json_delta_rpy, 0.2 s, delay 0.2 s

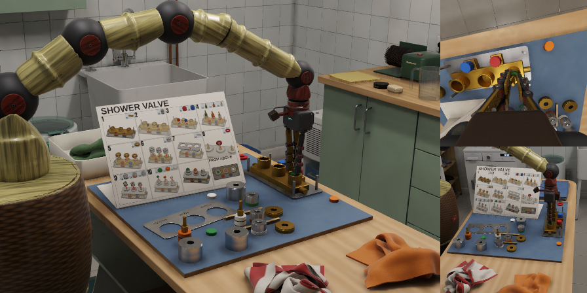R 829 -29 96, 0 0 -100, -3 -100 0, 14. Base. Camera -146 -1507 755, 42 85 -32, 90 -44 1

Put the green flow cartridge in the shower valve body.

{"arm": {"grip": 0.06}}
